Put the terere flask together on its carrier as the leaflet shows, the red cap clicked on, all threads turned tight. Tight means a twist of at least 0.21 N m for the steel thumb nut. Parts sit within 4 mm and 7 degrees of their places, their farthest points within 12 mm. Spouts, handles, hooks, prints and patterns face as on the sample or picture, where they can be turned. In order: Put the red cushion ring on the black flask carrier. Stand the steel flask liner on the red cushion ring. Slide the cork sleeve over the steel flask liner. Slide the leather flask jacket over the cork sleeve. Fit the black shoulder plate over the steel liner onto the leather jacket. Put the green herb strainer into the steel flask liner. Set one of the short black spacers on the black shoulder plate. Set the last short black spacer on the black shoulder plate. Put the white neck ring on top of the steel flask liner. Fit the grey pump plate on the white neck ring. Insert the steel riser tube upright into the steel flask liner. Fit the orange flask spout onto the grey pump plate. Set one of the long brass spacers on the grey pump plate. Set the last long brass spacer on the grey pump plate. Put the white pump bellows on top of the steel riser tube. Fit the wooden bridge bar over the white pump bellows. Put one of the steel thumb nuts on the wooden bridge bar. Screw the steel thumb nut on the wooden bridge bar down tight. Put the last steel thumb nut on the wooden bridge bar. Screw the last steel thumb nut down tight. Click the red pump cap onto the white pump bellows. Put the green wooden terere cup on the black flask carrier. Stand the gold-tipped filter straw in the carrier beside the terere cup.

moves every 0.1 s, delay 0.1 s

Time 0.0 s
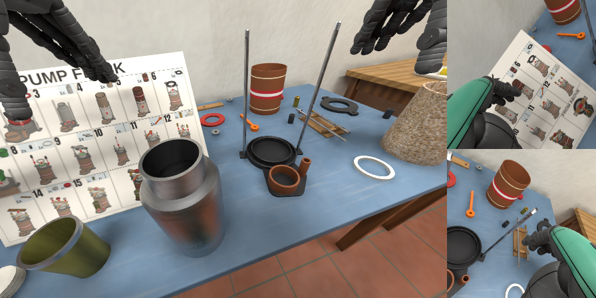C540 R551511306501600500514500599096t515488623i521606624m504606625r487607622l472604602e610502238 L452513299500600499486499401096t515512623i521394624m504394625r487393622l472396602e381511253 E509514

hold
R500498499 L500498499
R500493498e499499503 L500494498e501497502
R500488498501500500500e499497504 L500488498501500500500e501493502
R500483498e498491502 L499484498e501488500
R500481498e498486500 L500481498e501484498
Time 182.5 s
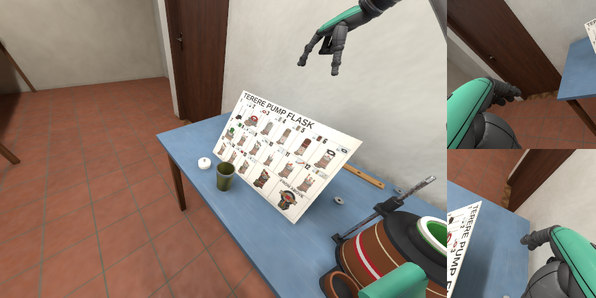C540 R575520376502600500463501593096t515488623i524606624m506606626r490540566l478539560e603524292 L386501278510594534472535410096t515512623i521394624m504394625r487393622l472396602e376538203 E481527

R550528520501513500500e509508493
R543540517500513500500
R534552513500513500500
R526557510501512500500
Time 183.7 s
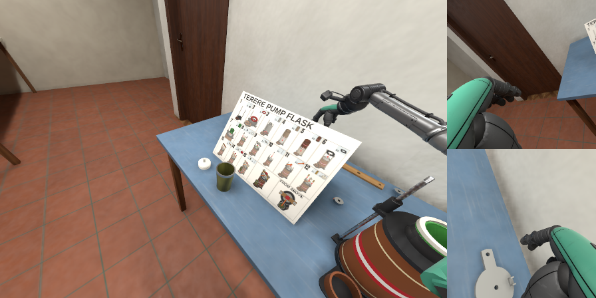C540 R612585390501600499513501599096t515488623i524606624m506606626r490540566l478539560e614540282 L386501278510594534472535410096t515512623i521394624m504394625r487393622l472396602e376538203 E481527

R510545504500506500500
R505530502
R501516500
hold
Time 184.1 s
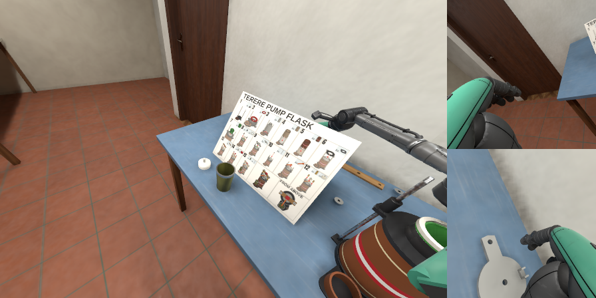C540 R616602392500600499520501598096t515488623i524606624m506606626r490540566l478539560e612543284 L386501278510594534472535410096t515512623i521394624m504394625r487393622l472396602e376538203 E481527

R500499499501500500500
hold
hold
R501509501
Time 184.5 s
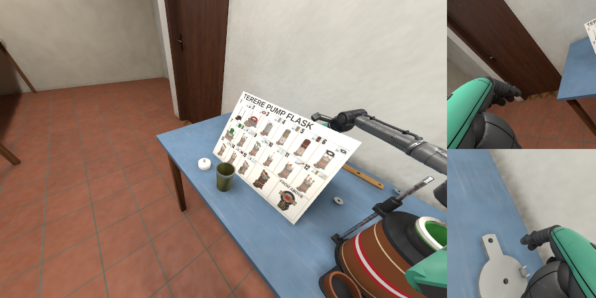C540 R616603392500600500520500598096t515488623i524606624m506606626r490540566l478539560e612544284 L386501278510594534472535410096t515512623i521394624m504394625r487393622l472396602e376538203 E481527

R502519501
R502523500
R501521500
R501518500
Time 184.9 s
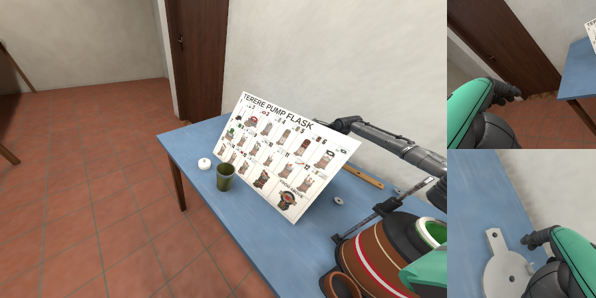C540 R617610392500600500520500598096t515488623i524606624m506606626r490540566l478539560e611546285 L386501278510594533472535410096t515512623i521394624m504394625r487393622l472396602e376538203 E481527

R500515500
R500510499
hold
hold
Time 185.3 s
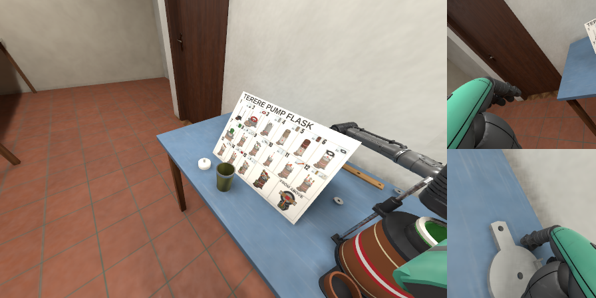C540 R617615392500600500520500598096t515488623i524606624m506606625r490540566l478539560e610548286 L386501278510594534472535410096t515512623i521394624m504394625r487393622l472396602e376538203 E481527

R500501500
Rt500503501i500497501m500497500
Rt500505501i500495501m500495500
hold
Rt500505500i500495500m500494500
Rt500506500i500495500m500494500
Rt500506501i500495500m500494501
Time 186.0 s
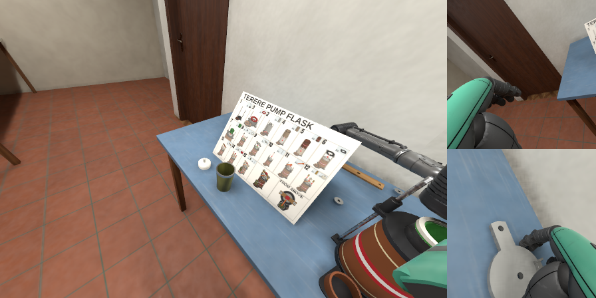C540 R617615392500600500520500598094t515493624i524600625m506604625r490540566l478539560e610548286 L386501278510594533472535410096t515512623i521394624m504394625r487393622l472396602e376538203 E481527

Ri500499500m500493501
Rt500501500
hold
Rt500501500i500498500m500499500
Rt500511502i500494501m500495501r500500499l501500499
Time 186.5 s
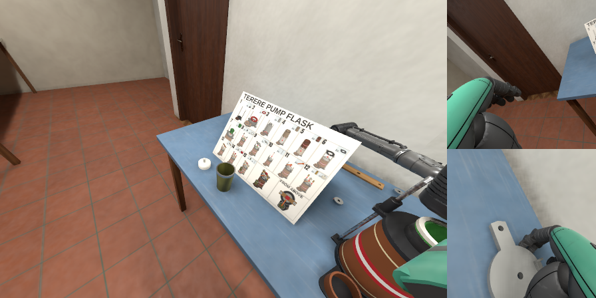C540 R617615392500600500520499598088t515496624i524598625m506600625r490540566l478539560e610548286 L386501278510594534472535410096t515512623i521394624m504394625r487393622l472396602e376538203 E481527

Rt500520502i499490502m500490501r500500497l501500497
Rt501526501i499487501m500486500
Ri499486501r500500497l501500497
R500500500r500500497l501501497
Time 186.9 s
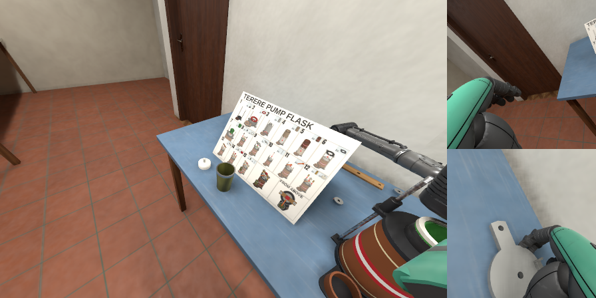C540 R617615392500600500520499598084t515499625i524597625m506599625r490540564l479539557e610548286 L386501278510594534472535410096t515512623i521394624m504394625r487393622l472396602e376538203 E481527

R500495500
R500488500r500500497l500500498
R500481500l500500498
R500479499m500488500r500501497l500500498
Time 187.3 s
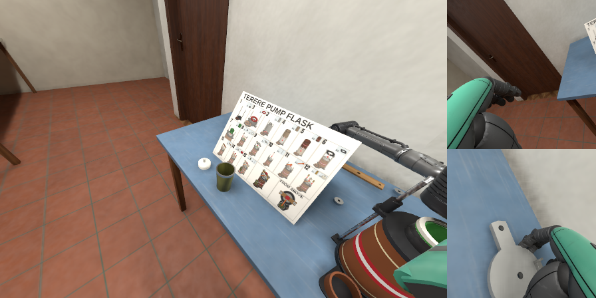C540 R617613392500600500520500598084t515499625i524596625m506598625r490540560l479540554e610547285 L386501278510594533472535410096t515512623i521394624m504394625r487393622l472396602e376538203 E481527

R500480500
R500483500
R500490500r500501499l500501499
hold
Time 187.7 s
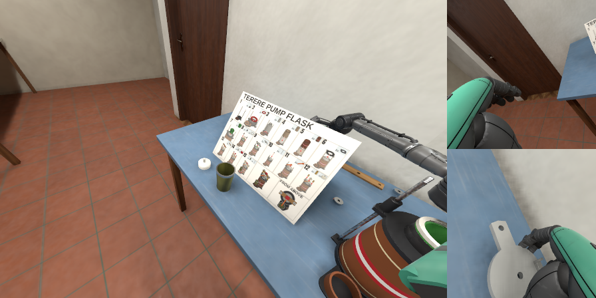C540 R617605392500600500520500598084t515499625i524596625m506598625r490541558l479540552e612545284 L386501278510594534472535410096t515512623i521394624m504394625r487393622l472396602e376538203 E481527

hold
Rr500501499l500501499
R500498500
R500488500
R500475500
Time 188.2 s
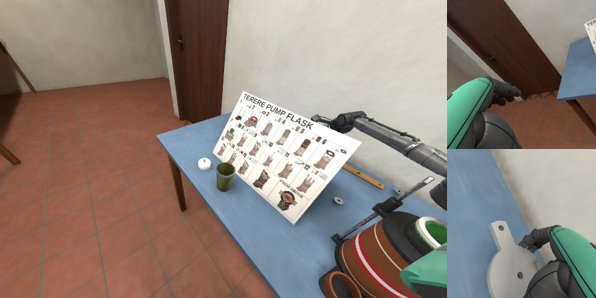C540 R617604392500600500520500598084t515499625i524596625m506598625r490542556l478542551e612545284 L386501278510594533472535410096t515512623i521394624m504394625r487393622l472396602e376538203 E481527

R500458499
R500445499
R500437500
R500436500e497484505
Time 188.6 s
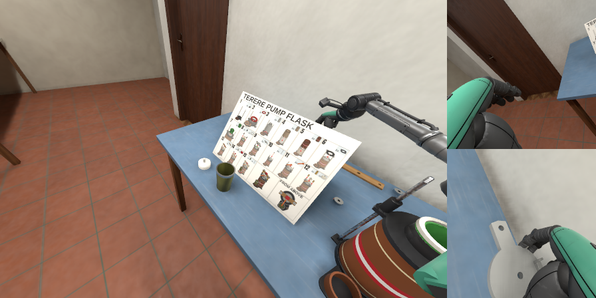C540 R617585392500600500520500598084t515499625i524596625m506598625r490542556l478542551e613541283 L386501278510594533472535410096t515512623i521394624m504394625r487393622l472396602e376538203 E481527

R499436499
R499435499
R499435499
R498436498499498500500
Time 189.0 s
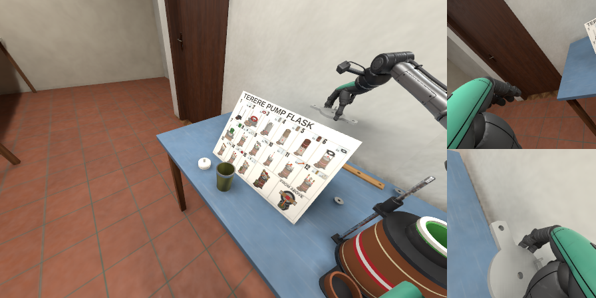C540 R617558392500600500520500598084t515499625i524596625m506598625r490542556l478542551e611535286 L386501278510594533472535410096t515512623i521394624m504394625r487393622l472396602e376538203 E481527

R491441492499489500500
R483448484500479500500
R478465477500472500500
R476481474500468500500e510497490
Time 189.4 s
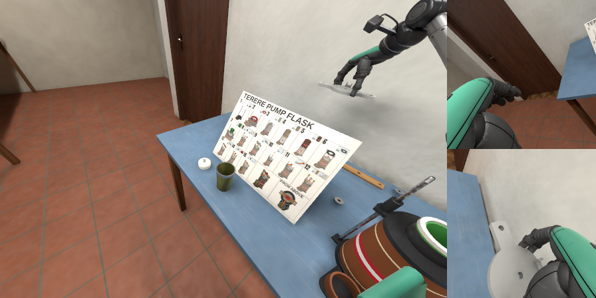C540 R612534387500600500500500600084t515499625i524596625m506598625r490542556l478542551e606527290 L386501278510594533472535410096t515512623i521394624m504394625r487393622l472396602e376538203 E481527

R475493474500466500500
R474498474500465500500
R473500473500465501500
R473501473500465501500
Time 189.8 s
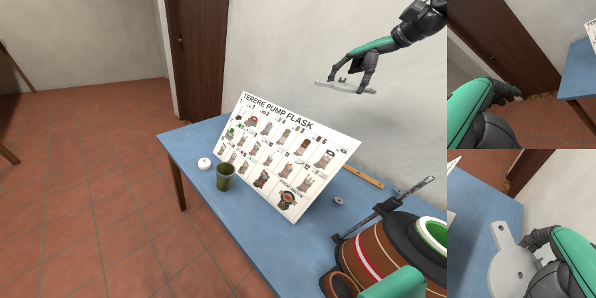C540 R601531376501600500453500588084t515499625i524596625m506598625r490542556l478542551e609527287 L386501278510594533472535410096t515512623i521394624m504394625r487393622l472396602e376538203 E481527

R473501473500465500500
R473501473499466500500
R473501473499466501500
R472501473499465501500
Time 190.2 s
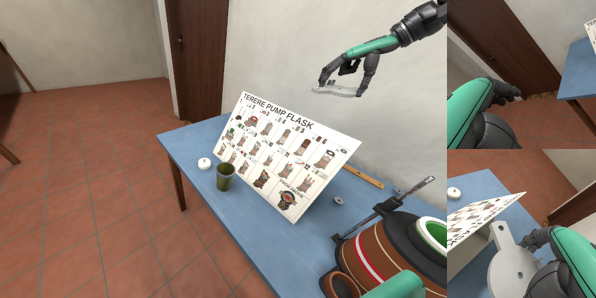C540 R590531365501600501416500555084t515499625i524596625m506598625r490542556l478542551e611529285 L386501278510594533472535410096t515512623i521394624m504394625r487393622l472396602e376538203 E481527

R473501473500465500500e497499505
R473501474499466500500e496498504
R473500473499466500500e494500506
R472501473499466501500e494500507
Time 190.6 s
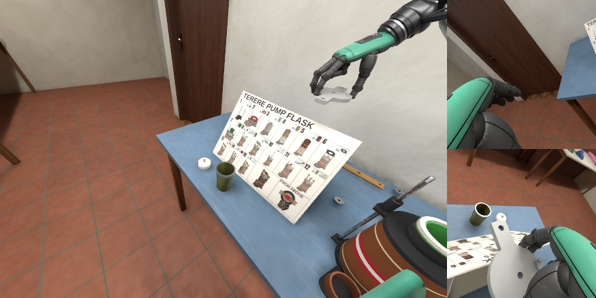C540 R579531354501600501400501507084t515499625i524596625m506598625r490542556l478542551e610529287 L386501278510594533472535410096t515512623i521394624m504394625r487393622l472396602e376538203 E481527

R473501474499466500500e497491503
R474501476499467500500e499480497 Le500500498
R475500476499469500500e499473494 Le500501499
R475500475499469501500e497470494
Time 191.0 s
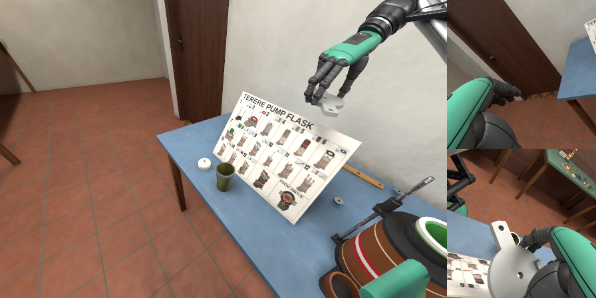C540 R568532343500600502409501459084t515499625i524596625m506598625r490542556l478542551e608525288 L386501278510594534472535410096t515512623i521394624m504394625r487393622l472396602e376538202 E481527

R474501475499468501500e494467494
R473501474500467500500e491465494
R473500473500467500500e487461493 Le500501503
R474500473499466500500e482459492
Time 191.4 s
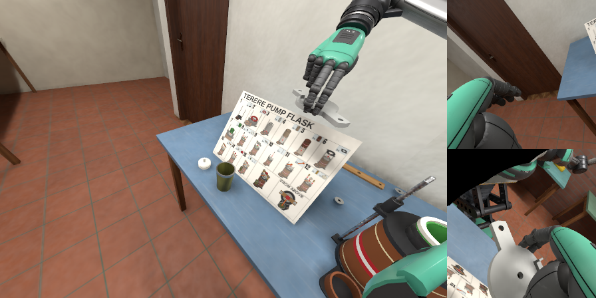C540 R557531332500600502437501422084t515499625i524596625m506598625r490542556l478542551e606511285 L386501278510594533472535410096t515512623i521394624m504394625r487393622l472396602e376538202 E481527

R474500474499467500500e478459492
R474500474500467500500e475461491
R479500478500472500500e477468492
R484500484500480500500e483479495
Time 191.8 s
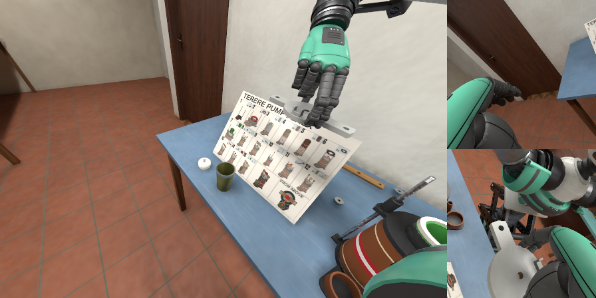C540 R546531321499600501481501402084t515499625i524596625m506598625r490542556l478542551e597494282 L386501278510594533472535410096t515512623i521394624m504394625r487393622l472396602e376538203 E481527

R491500491500488501500e490489498
R496500496
hold
hold
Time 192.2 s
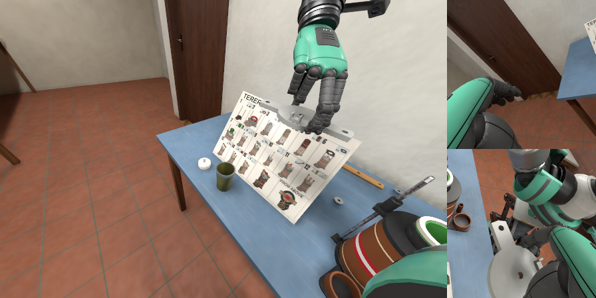C540 R543532318499600501496501400084t515499625i524596625m506598625r490542556l478542551e592489280 L386501278510594533472535410096t515512623i521394624m504394625r487393622l472396602e376538203 E481527

hold
hold
B500500499
B497498490
B491495476
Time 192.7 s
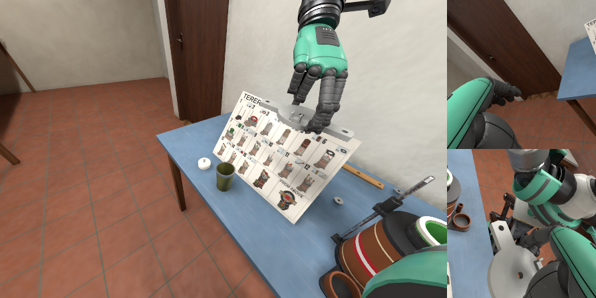C540 R543532318499600501495501400084t515499625i524596625m506598625r490542556l478542551e592489280 L386501278510594534472535410096t515512623i521394624m504394625r487393622l472396602e376538203 E481527

B485492459
R504499498500500500500 B480490446
B476488436
B474487430
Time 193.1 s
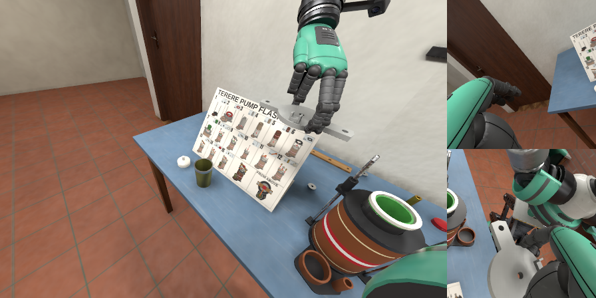C540 R543532318499600500495500400084t515499625i524596625m506598625r490542556l478542551e589489283 L386501278510594533472535410096t515512623i521394624m504394625r487393622l472396602e375538201 E481527

B474487429
B476488433
B479489440
B483491451
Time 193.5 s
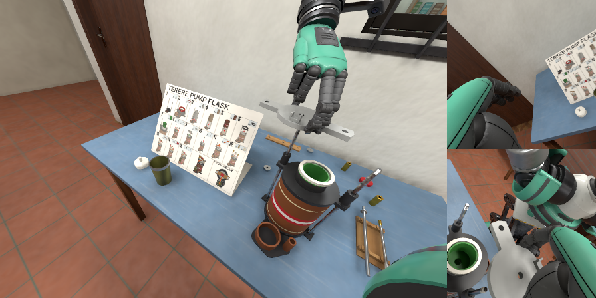C540 R543532318499600500495500400084t515499625i524596625m506598625r490542556l478542551e589489283 L386501278510594533472535410096t515512623i521394624m504394625r487393622l472396602e375538201 E481527

B488494466
B494497483
hold
hold
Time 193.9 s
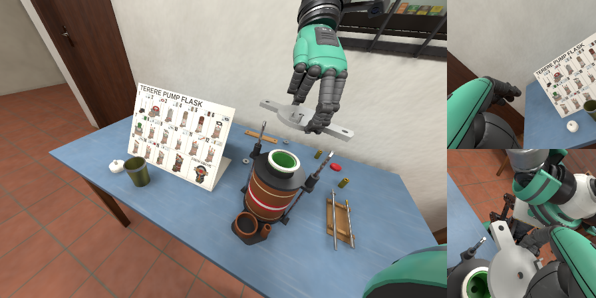C540 R543532318499600501495500400084t515499625i524596625m506598625r490542556l478542551e592489281 L386501278510594534472535410096t515512623i521394624m504394625r487393622l472396602e375538203 E481527

hold
hold
Rt500523500r499501499
hold
